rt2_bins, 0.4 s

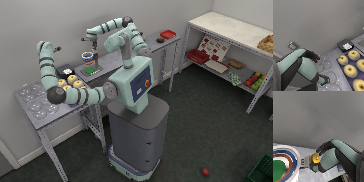R 562 -198 1061, 0 0 -100, 58 -82 0, 39, tips 15 15 104, 17 66 105, 3 66 105. L 467 303 1202, 0 -17 -99, -100 0 0, 58, tips 12 -4 104, 18 -75 105, 3 -75 106. Base. Camera -575 878 1947, 40 -62 -67, -83 -56 1

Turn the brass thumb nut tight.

0 128 128 128 128 128 128 126 128 128 128 128 128 128 128 128 128 128 129 128 128 128 128 71 128 128 128 128 128 128 128 128 128 128 128 128
